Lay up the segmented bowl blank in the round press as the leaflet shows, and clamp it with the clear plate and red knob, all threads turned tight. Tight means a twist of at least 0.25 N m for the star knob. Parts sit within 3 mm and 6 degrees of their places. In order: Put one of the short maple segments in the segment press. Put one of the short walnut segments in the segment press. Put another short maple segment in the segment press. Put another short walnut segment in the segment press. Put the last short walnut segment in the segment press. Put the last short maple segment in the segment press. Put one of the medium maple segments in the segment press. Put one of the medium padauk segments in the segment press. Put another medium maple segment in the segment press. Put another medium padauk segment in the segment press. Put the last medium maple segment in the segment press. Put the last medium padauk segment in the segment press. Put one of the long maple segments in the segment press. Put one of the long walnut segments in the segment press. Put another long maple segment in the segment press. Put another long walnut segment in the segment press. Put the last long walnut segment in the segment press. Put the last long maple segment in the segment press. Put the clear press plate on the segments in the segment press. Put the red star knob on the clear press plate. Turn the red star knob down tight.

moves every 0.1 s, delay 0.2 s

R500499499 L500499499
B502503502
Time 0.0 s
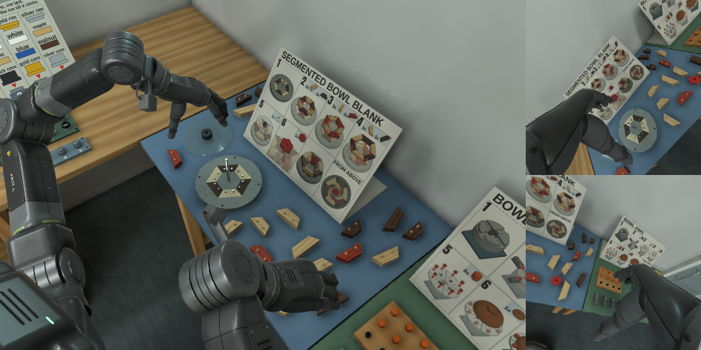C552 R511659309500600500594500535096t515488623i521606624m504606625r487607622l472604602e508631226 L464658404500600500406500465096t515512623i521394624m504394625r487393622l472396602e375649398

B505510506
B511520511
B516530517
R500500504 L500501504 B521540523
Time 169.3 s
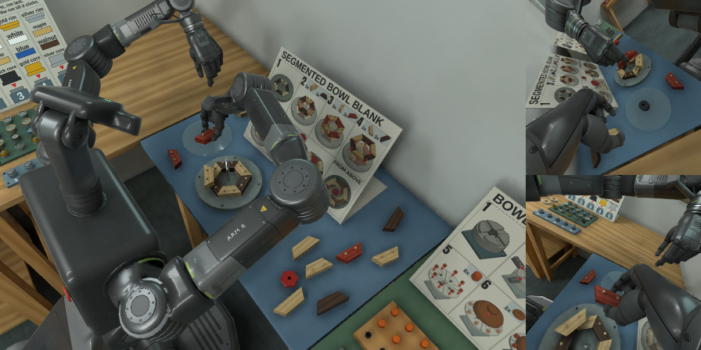C552 R465699437478596483440500580011t515528624i515564625m507545563r490543556l478541551e517650354 L457693489499600500441499581022t515479624i515428625m506456574r490460566l479461560e381669481

R505526492
R504520493
R503515494
R501509495
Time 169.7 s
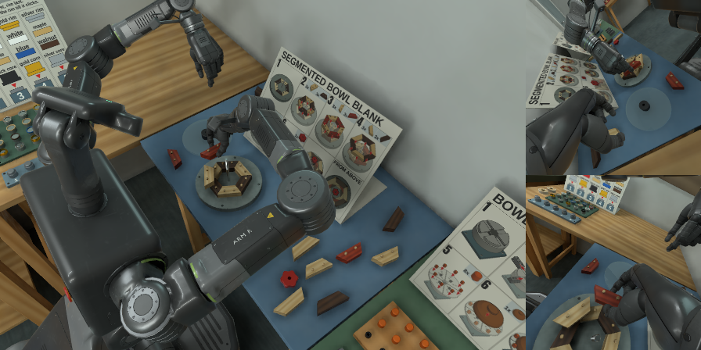C552 R467712435478596483441500581011t515528624i515564625m507545563r490543556l478541551e520656352 L458693489499600500441499581022t515479624i515428625m506456574r490460566l479461560e381669481

R501504497
hold
R500499499
hold
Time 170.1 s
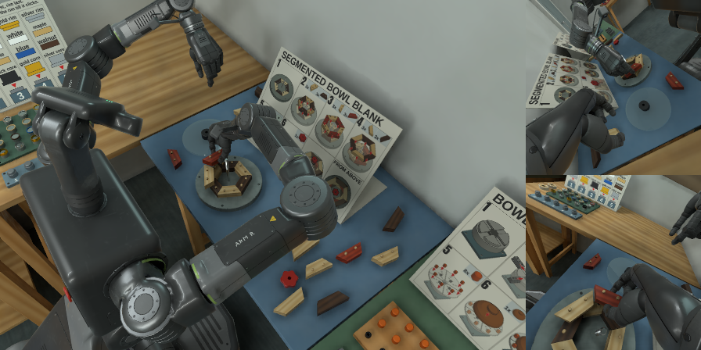C552 R468716434478596484441500581011t515528624i515564625m507545563r490543556l478541551e521659351 L457693489499600500441499581022t515479624i515428625m506456574r490460566l479461560e381669481

hold
R500499498500501500500
R500501497
R501502497
R501503497500500501500
R501503497
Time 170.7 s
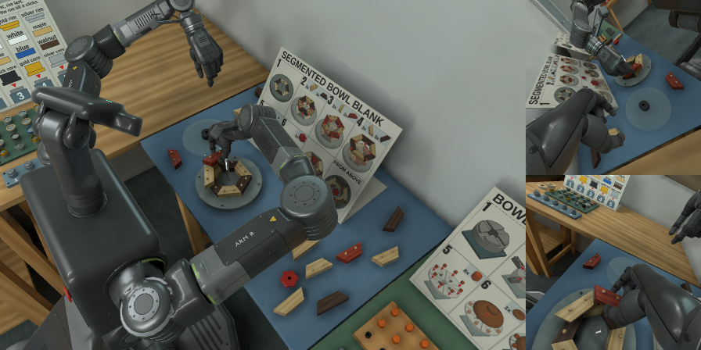C552 R468716434478596484442500581011t515528624i515564625m507545563r490543556l478541551e522659351 L457693489499600500441499581022t515479624i515428625m506456574r490460566l479461560e381669481

R501503497499501501500
R501503498
R500502498
R500501499e498498502
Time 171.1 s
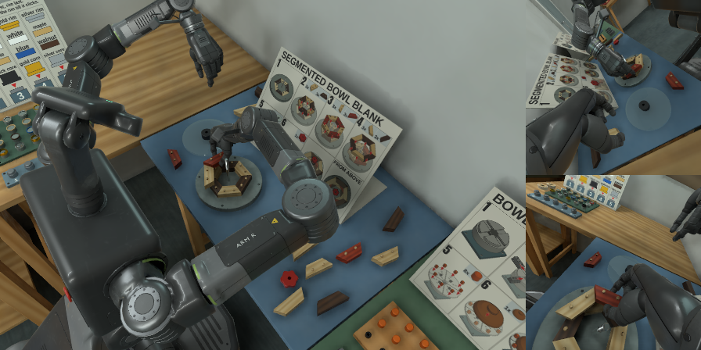C552 R468718433476596483442500581011t515528624i515564625m507545563r490543556l478541551e522660350 L458693489499600500441499581022t515479624i515428625m506456574r490460566l479461560e381669481

R500501499
R500501499
R499503498
R500502498
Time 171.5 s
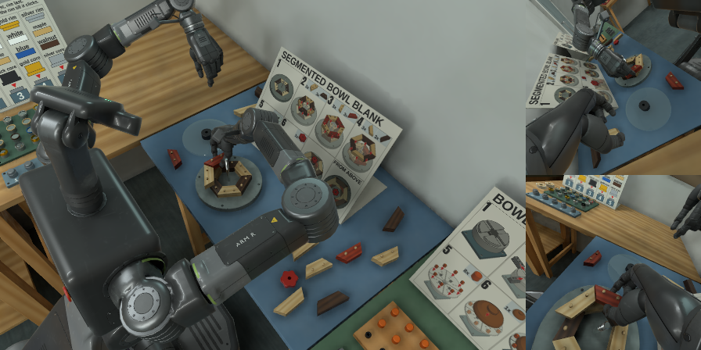C552 R469719433476596483442500582011t515528624i515564625m507545563r490543556l478541551e522660351 L457692489499600500441499581022t515479624i515428625m506456574r490460566l479461560e381669481

R499502498
R500501499
R499501499
R500502499
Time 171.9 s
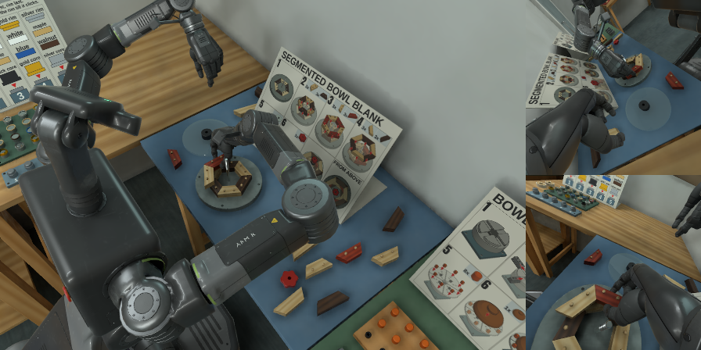C552 R469720433476596483442500582011t515528624i515564625m507545563r490543556l478541551e522661351 L457693489499600500441499581022t515479624i515428625m506456574r490460566l479461560e381669481

hold
hold
R500499499
hold
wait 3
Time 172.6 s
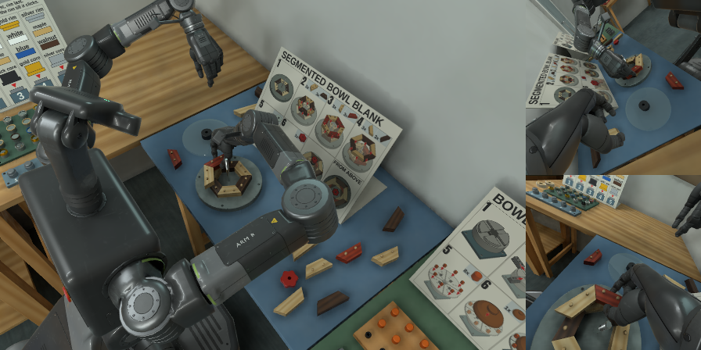C552 R469720433476596483442500582011t515528624i515564625m507545563r490543556l478541551e522661351 L457693489499600500441499581022t515479624i515428625m506456574r490460566l479461560e381669481

hold
R499500498t500509498i501491498
Rt500501500i500498500
Rt500499500i500501500
Rt500498500i500501500
Rt500498500i500502500
Rt500498500i500502500
Rt500497500i500503500
Ri500504500m500499504r500500503l500500502
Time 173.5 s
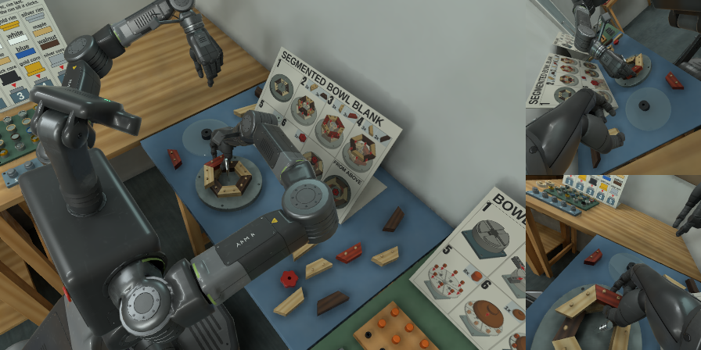C552 R468721433476596483442500582015t515525624i515566626m507545563r490543556l478541551e522661351 L457693489499600500441499581022t515479624i515428625m506456574r490460566l479461560e381669481

R500498499m500498507r500499504l500499503
Rm500498507r501497504l501498506
Ri500501500m500500506r500499505
Rm500500502r500499505l500500503
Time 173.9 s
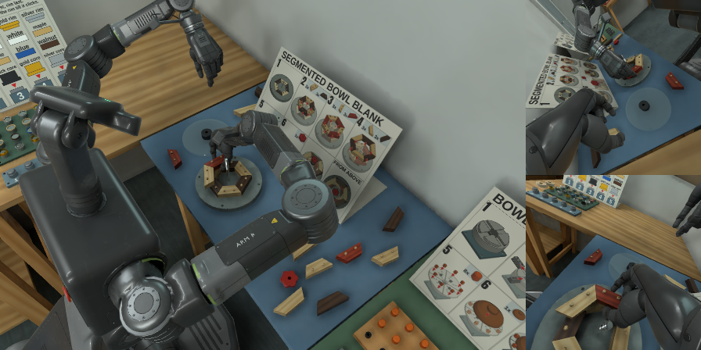C552 R468721433476596483442500582019t515523624i515570626m507544566r490542559l478541553e522661351 L457693489499600500441499581022t515479624i515428625m506456574r490460566l479461560e381669481

Rm500500502r500500504l500500502
Rm500500502l500500502
Rr500500502
R500497498t500499501i500501500m499500502r500500501
R500492499
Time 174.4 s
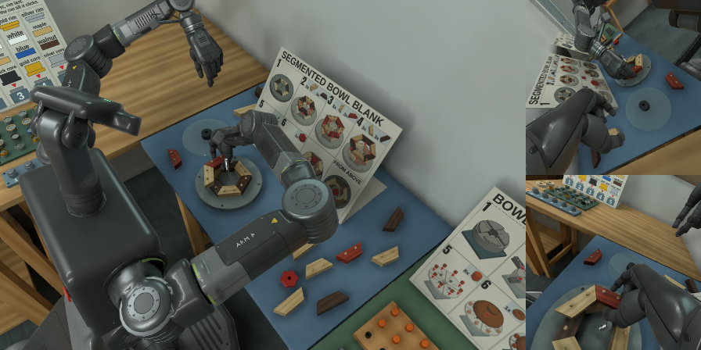C552 R468721433476596483442500582019t515523624i515571626m507543572r490540565l479540558e522661351 L457693489499600500441499581022t515479624i515428625m506456574r490460566l479461560e381669481

R499484500t501499500
R498476501
R496469502
R494462505e492481504
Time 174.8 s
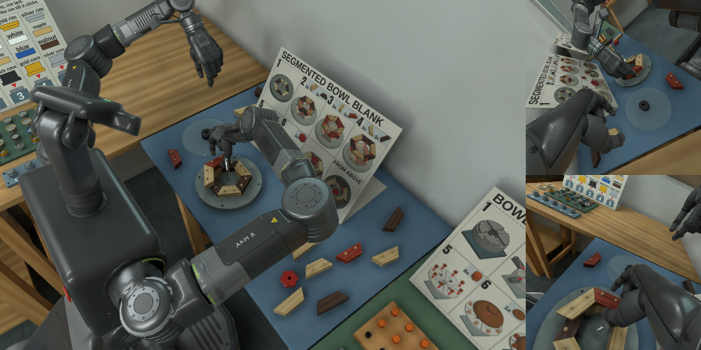C552 R468716433476596483442500582021t515522625i515572626m506543574r490540566l479540559e522660351 L457693489499600500441499581022t515479624i515428625m506456574r490460566l479461560e381669481

R497460504501500499500
R506463496501500498500
R518472485502501497500
R528485475503502496500e511488470
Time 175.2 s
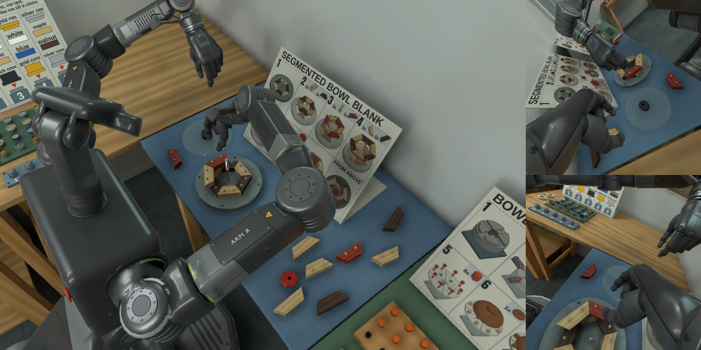C552 R467701435477596483442500582021t515521624i515572626m506543574r490540566l479540559e520652351 L457693489499600500441499581022t515479624i515428625m506456574r490460566l479461560e381669481

R533496470503502495500
R535500468503502495500
R533501468503502495500e512499463
R532501468503502495500
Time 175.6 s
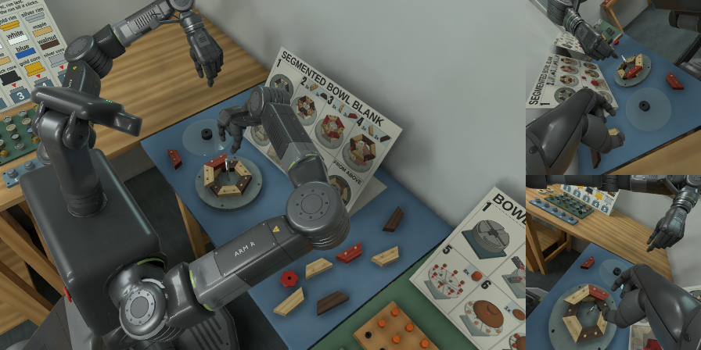C552 R477696427482598487444500583021t515521624i515572626m506543574r490540566l479540559e524648340 L458693489499600500441499581022t515479624i515428625m506456574r490460566l479461560e381669481

R532501467502501495500
R532501467502501495500e507502463
R533501468502502495500
R534500468503502495500
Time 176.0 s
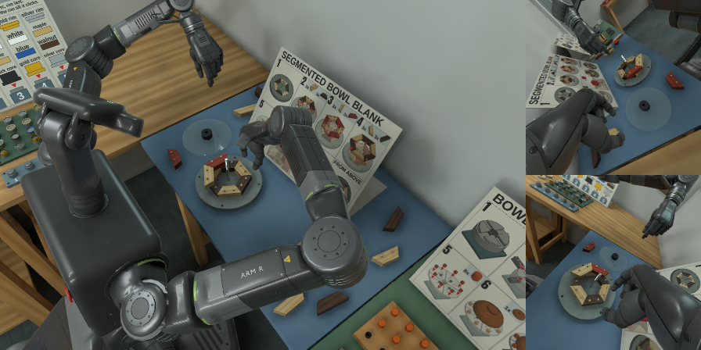C552 R492697414488599492447500584021t515521624i515572626m506543574r490540566l479540559e529648323 L457693489499600500441499581022t515479624i515428625m506456574r490460566l479461560e381669481

R535502467502502495500e502507463
R536500467502502494500
R535500467502502494500
R534501468503502494500
